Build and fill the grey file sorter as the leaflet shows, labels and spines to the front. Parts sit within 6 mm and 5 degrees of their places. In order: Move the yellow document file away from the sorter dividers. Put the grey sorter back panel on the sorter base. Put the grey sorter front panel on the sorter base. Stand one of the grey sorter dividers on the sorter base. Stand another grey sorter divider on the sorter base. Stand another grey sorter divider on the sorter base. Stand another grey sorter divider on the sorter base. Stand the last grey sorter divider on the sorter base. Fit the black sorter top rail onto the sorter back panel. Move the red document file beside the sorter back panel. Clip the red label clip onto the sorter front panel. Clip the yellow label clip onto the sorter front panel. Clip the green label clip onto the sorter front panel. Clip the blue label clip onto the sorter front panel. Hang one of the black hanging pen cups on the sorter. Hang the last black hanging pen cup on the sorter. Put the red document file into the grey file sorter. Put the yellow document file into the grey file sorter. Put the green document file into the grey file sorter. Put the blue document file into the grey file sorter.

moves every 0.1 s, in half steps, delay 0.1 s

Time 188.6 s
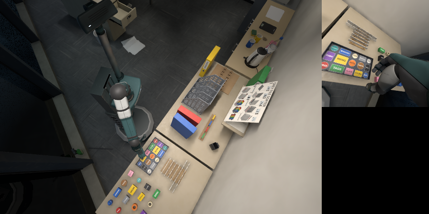C569 R467809275478596519546527415036t515522624i521572626m504572625e446686345

B483500495
B476501493
B469501491
B462501490
B456501489
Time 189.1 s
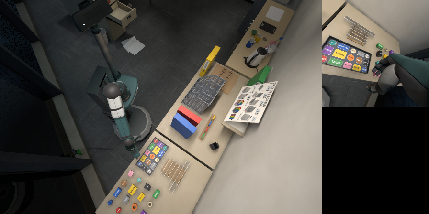C569 R455809276479596520544527414036t515522624i521572626m504572625e435686347

B450501486
B444501484
B439501482
B436501481
B433501480
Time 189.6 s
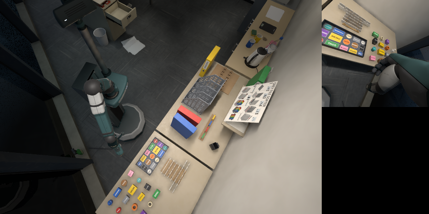C569 R422809281480596521539527412036t515522624i521572626m504572625e406686353

B430502479
B428502478
B427502479
B427502479
R500500500 B427502479
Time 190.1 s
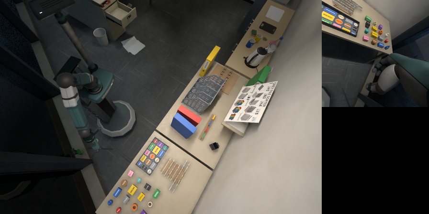C569 R376809291482596522532527409036t515522624i521572626m504572625e366686363

B428501480
B430501480
B434501479
B437501480
B442501482
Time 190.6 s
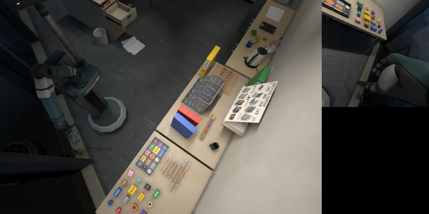C569 R332809304484596524524527407036t515522624i521572626m504572625e328686377

R502500500 B447501483
B452501486
B458501488
B464501490
B471501492
